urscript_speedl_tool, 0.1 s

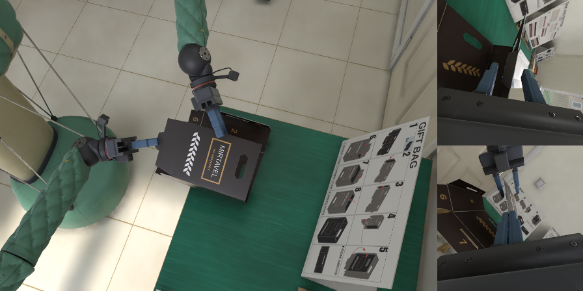R -218 1054 482, 98 -20 4, -16 -87 -47, 1. L -33 1018 490, 33 41 -85, -14 -87 -47, 42. Base. Camera 1969, -4 91 41, 100 4 0

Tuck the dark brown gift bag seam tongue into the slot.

speedl(in_tool([0.000, 0.000, 0.000, 0.00, 0.00, 0.00]), a=5) # right
rq_move(255) # right
speedl(in_tool([0.000, 0.000, 0.000, 0.00, 0.00, 0.00]), a=5) # left
rq_move(150) # left
set_base([0.000, 0.000, 0.00])
